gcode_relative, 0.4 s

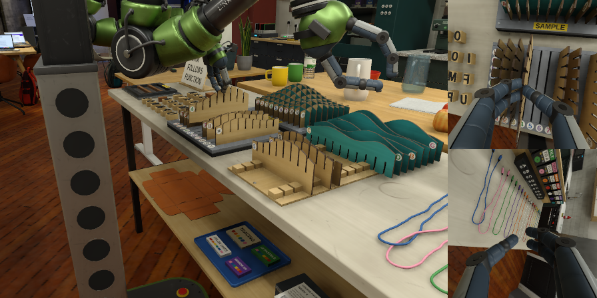R 336 -488 286, 57 -58 -59, 41 -42 81, 12, tips 0 -15 145, 12 14 147, -12 14 147. L 333 165 145, 27 21 -94, 19 -97 -16, 0, tips 0 7 144, 12 -7 146, -12 -7 146. Base. Camera -100 -905 381, 35 86 -36, 92 -38 -1

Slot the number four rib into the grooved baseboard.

T1 G91 G1 X0.0 Y0.0 Z0.0 A0.0 B0.0 C0.0 S12.5
T2 G91 G1 X-0.4 Y0.3 Z-1.6
